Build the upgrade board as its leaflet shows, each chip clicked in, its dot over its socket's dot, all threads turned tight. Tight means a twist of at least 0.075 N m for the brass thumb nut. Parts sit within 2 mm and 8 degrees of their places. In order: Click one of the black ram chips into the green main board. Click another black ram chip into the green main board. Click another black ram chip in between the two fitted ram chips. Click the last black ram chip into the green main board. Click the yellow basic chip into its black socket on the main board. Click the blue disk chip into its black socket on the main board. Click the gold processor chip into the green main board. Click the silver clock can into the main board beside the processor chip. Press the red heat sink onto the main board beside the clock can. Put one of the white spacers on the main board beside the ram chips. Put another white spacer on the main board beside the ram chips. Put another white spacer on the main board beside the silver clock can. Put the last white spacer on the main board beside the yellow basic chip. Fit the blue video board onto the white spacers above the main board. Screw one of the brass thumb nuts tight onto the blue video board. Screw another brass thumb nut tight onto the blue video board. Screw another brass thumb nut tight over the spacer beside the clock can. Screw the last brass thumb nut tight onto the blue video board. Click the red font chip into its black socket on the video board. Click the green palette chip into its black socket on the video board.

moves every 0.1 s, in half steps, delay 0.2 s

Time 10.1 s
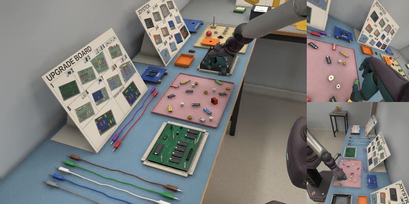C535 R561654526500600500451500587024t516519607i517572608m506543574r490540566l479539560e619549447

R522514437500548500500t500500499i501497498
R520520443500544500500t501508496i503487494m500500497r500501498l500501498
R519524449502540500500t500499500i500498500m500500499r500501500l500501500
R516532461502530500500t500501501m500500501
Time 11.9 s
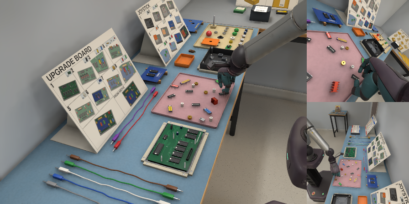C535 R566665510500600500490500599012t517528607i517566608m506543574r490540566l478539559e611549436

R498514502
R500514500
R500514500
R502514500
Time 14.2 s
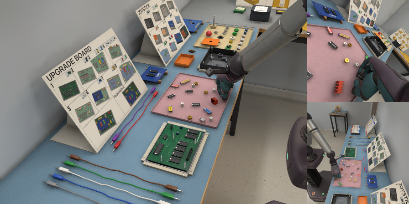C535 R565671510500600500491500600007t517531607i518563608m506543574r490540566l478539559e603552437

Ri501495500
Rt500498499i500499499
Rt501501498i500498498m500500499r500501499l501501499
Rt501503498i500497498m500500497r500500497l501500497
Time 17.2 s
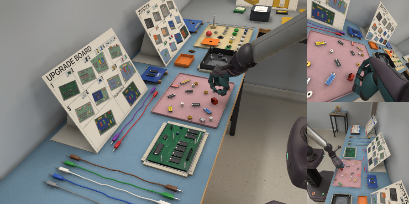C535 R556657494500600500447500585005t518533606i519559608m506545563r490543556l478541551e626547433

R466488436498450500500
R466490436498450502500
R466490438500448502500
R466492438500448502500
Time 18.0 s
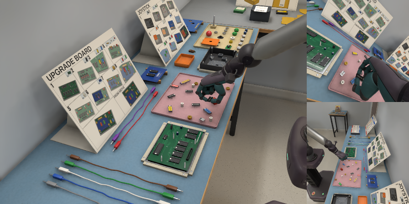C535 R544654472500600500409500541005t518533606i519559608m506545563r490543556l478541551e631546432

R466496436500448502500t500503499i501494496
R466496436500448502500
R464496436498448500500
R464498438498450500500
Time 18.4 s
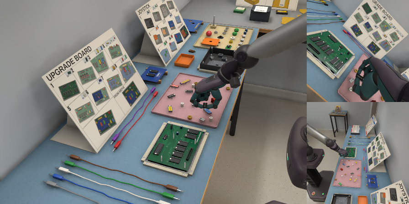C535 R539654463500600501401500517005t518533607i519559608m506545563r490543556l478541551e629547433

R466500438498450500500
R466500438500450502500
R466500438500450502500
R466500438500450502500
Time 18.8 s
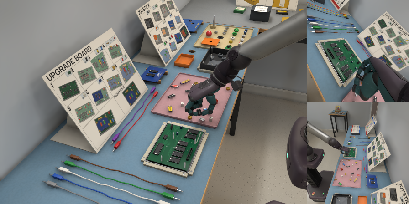C535 R533654453500600500401500489005t518532607i519559608m506545563r490543556l478541551e624547434

R468502438500450500500
R466504438498450500500
R468506438498450500500
R466508438498450500500
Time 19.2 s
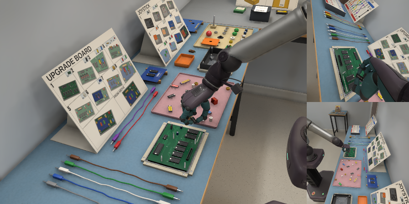C535 R527654443500600501408500462005t518532607i519559608m506545563r490543556l478541551e617548436

R466508438500450500500
R466510436500450500500
R468512438500450500500
R468514438498450502500
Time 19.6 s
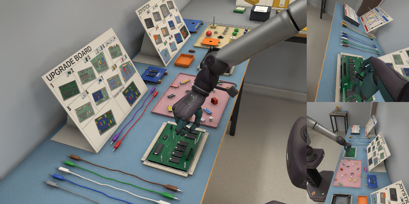C535 R521656432500600500422500438005t518532607i519559608m506545563r490543556l478541551e608550438

R468518438498450502500
R470522442498452502500
R473526446500456500500
R477532457500466500500
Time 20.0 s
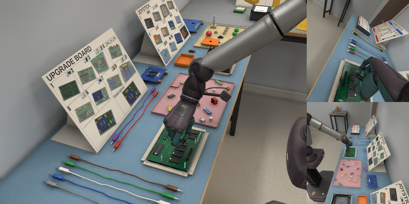C535 R516659422500600500442500418005t518532607i519559608m506545563r490543556l478541551e598554440

R484536469500474500500
R493534482
R498526492
hold
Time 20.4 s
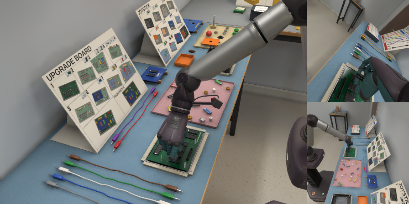C535 R512665416500600500457500410005t518532607i519559608m506545563r490543556l478541551e590558441

hold
hold
hold
hold
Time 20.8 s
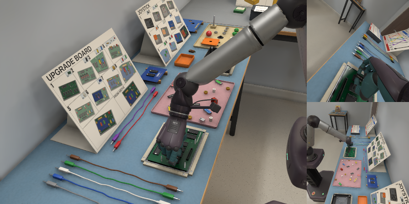C535 R512666416500600500457500409005t518532607i519559608m506545563r490543556l478541551e588559441

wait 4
R502498506
R502498508500502500500
R503498510
Re500498494
hold
R502500502
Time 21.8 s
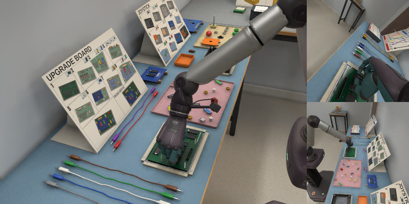C535 R512666417500600500457500410005t518532607i519559608m506545563r490543556l478541551e589559441

R502502502
hold
hold
hold
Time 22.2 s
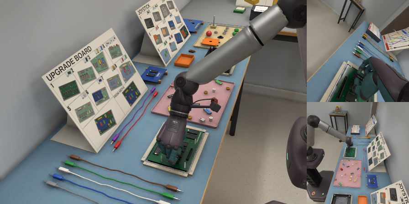C535 R512667417500600500457500410005t518532607i519559608m506545563r490543556l478541551e588559441

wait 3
R502500500
R504502498
R504504498500502502500
hold
R502504500
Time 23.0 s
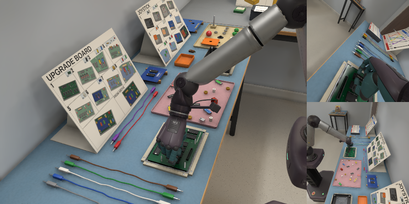C535 R512667417500600500456500410005t518532607i519559608m506545563r490543556l478541551e588559441

hold
hold
R502502502
hold
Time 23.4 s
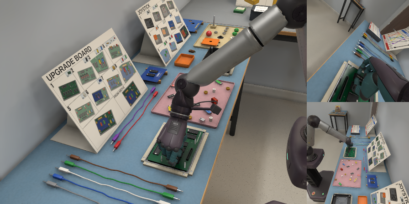C535 R512668417499600500456500410005t518532607i519559608m506545563r490543556l478541551e588559441

hold
hold
Ri501496498
Rt500501499i500499499
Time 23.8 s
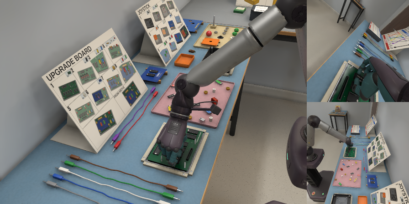C535 R512668417499600500456500410005t518532607i519559608m506545563r490543556l478541551e588559441

Rt500499500i500501500
Rt500496501i499503500
Rt500495501i500503500
Rt500497500
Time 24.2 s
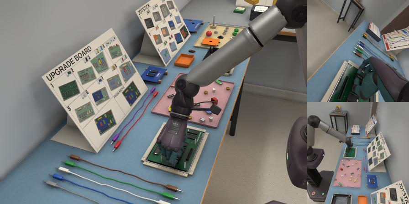C535 R512668417499600500456500410008t518530607i518561608m506545563r490543556l478541551e588559441

Ri500503500m500500501r500499501l500500501
hold
Rt500501500m500499505r500498503l500500503
R502492500m500500506r500498506l500499503
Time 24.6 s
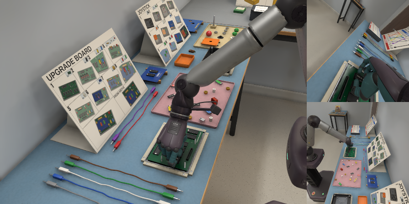C535 R512668417499600500456500410012t518528607i518564608m506545563r490542557l478541551e588559441

R502486500i499500500m500500506l500499504
R502482500t499501499m500500506l501498505
R502484502m500499505r500500502
R502488502m500499504r500500502l501499503
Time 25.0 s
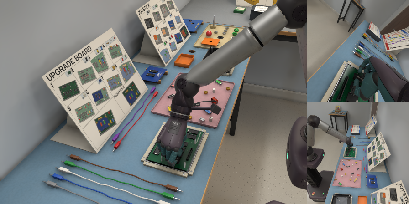C535 R512667417499600500456500410010t518529607i517565608m506545571r490540563l478540557e589558441

Rt500505500i501495500r500500503l500500502
R494496504
R487498509i500495500l500500501
R487498509i500495500
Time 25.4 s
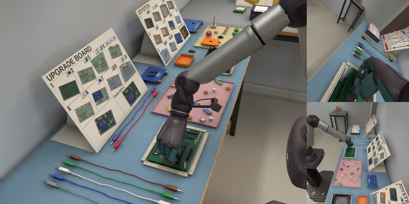C535 R512666417499600500456500410005t517533606i518561608m506544574r490540565l478539559e589558440

R492500506t500501500i500495500
R498504502t500501500i501495500
R502508500t500502500i501495500
R502508502t500503500i501495500
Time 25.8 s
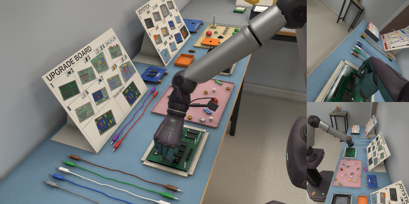C535 R510666418499600500456500410000t517535607i519556608m506544574r490540566l478539560e588559441

R504504506t500503500
R500502506t500503500i500498500
R498502502t500504500
R498502498t500505500
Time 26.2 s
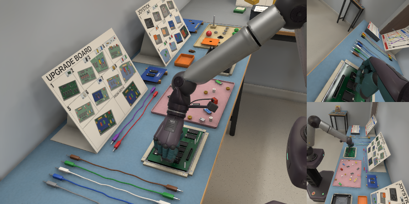C535 R510667418499600500456500410000t517538607i520551608m506544574r490540566l478539560e587559441

R500500494t500502499
R506500494t500502498i500498499m500500499r500500499l500500499
R510500495t501504497i501495498m500500497r500500497l501500497
R512500499t501506496i501495497
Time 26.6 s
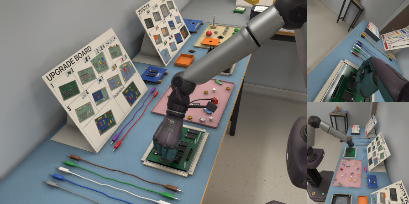C535 R509667418499600500456500410000t517539607i519551607m506544574r490540566l478539560e587559441

R508500505t501506497m500500497r500500497
R502500506m500500497r500500497l501500497
R498500504m500500497
R498504502m500500497r500500497
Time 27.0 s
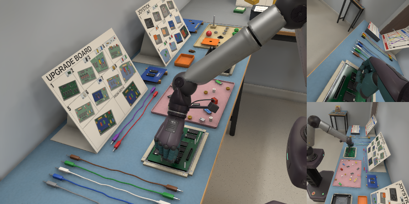C535 R510667418499600500456500410000t517540606i520550607m506544570r490540562l479539556e587559441

R500506500m500500497r500500497l500500498
R502510500m500500497l500500498
R502514500m500500497r500501498l500501498
R502518500t501505498m500500497r500501498
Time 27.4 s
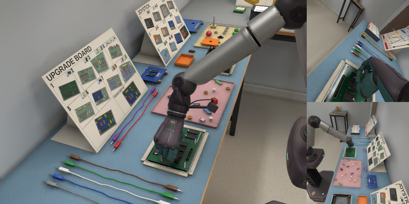C535 R510667418499600500456500410000t517540605i520550606m507544566r490540558l479539553e587559441

R502520500m500501498l500501499
Rm500501498r499501499l500501499
hold
Rr499501499l500501499
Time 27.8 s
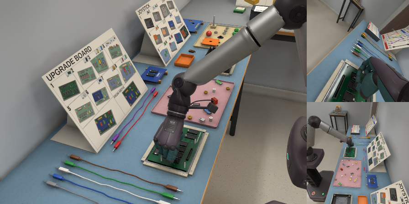C535 R510668418499600500456499410000t517540604i520550605m507545563r490542556l478541551e586560442

Rr500502499
hold
hold
R504520502
R504524502
R504526502
R504528500
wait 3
R504524502
R504522502
R504516502
R504510502
R504504500
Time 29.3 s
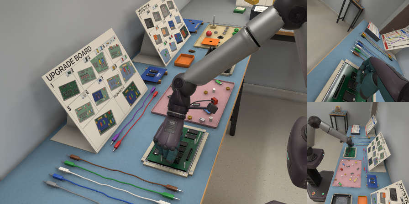C535 R510668418499600500456499410000t518539604i520550604m507545563r490543556l478541551e586560442

R504496500
R504490500t500501500i499500501m500499503r500499502l500499501
R504484500t500494501i498509502m500499506r500499504l501498505
R502480500t500489501i498515501m500499510r500497507
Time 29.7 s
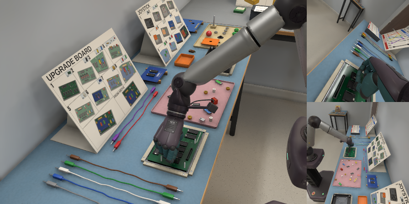C535 R510667418500600500456500410000t517540605i520550606m507545563r490543556l478541551e587560441

R502478500t500489502i498514501r500498508l500499504
R502482502
R502488502t500497500m500500502r500501503l500500502
R502492502m500500502r500500501
